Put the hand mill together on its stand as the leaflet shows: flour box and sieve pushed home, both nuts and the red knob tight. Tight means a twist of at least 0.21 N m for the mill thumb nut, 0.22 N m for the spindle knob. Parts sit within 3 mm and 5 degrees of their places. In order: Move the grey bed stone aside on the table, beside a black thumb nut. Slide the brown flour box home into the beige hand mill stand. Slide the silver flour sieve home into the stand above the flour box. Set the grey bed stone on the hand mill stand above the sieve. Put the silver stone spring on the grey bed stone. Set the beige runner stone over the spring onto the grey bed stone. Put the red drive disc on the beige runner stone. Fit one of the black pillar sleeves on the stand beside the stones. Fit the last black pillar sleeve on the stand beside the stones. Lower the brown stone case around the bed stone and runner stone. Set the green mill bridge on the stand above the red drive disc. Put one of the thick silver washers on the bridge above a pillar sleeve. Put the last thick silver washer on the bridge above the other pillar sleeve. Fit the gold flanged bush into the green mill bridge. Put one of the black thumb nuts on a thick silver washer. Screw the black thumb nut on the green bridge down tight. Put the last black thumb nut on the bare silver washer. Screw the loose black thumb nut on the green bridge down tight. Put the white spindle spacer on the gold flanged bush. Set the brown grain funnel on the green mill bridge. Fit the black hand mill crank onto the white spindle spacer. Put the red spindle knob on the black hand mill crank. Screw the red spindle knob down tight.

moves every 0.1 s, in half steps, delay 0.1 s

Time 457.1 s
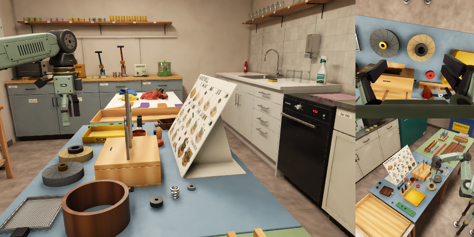C514 R413549440500600500474500597120e377508360

hold
R500494500
R500484500e500484500
R500476500e500474500
R500478500e500474500
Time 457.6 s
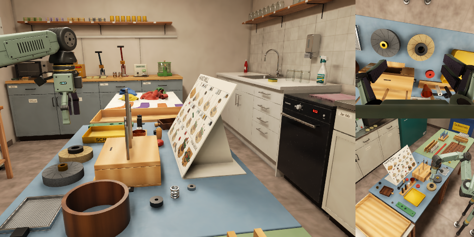C514 R413546440500600500474500597120e377507360

R500490500
hold
hold
hold
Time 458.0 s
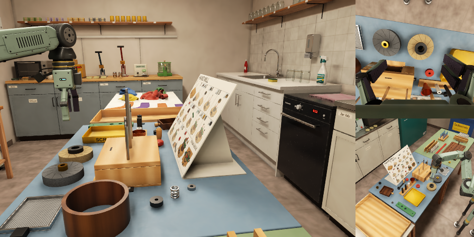C514 R413544440500600500474500597120e377504360

hold
B500501500
B503507500
B508516500
B513525500
B515529500
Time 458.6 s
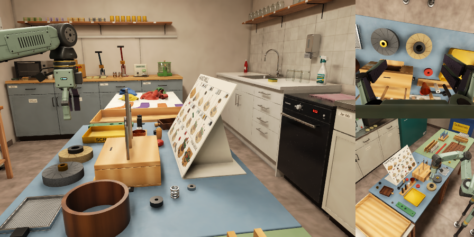C514 R413544443500600500474500597120e377504364

B514529500
B511523499
B506513499
hold
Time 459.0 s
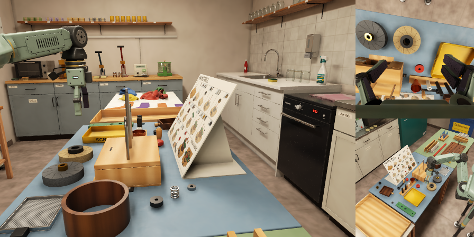C514 R416544457500600500474500597120e380504377

hold
hold
hold
hold
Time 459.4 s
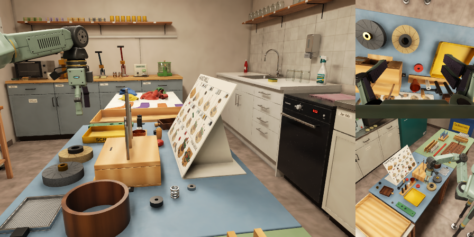C514 R416544457500600500474500597120e380504377

hold
R500488489497508500460
R499478475494518500460
R500486459490532496460e473484491
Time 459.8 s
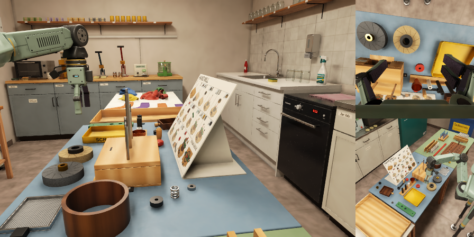C514 R416542455500600498480502598115e378502377

R502500448486544495460e478498485
R501512443484554493460e484506485
R499518445481560491460e485506486
R500520448481560488460e487504491
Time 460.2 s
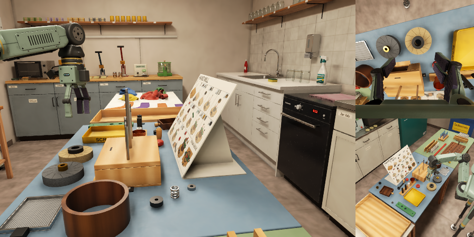C514 R416543445502599488513511599085e374502374

R500520450483560486463e490506490
R500520453482560484500e493506493
R501522455481560482500e496508493
R501522455481560479500e490502493
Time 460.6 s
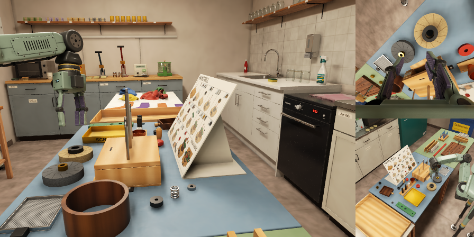C514 R416548434504596474556520581049e372503372

R500522453484558477500e488504492
R500524453485558475500e488506489
R500528453483556474500e492512488
R500530450485552472500e487508491
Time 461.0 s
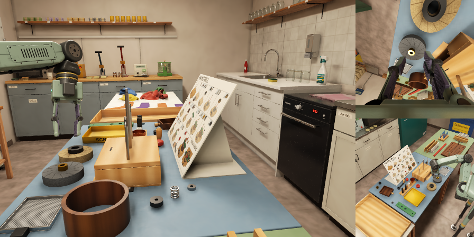C514 R416553424506591460588515546044e370505370

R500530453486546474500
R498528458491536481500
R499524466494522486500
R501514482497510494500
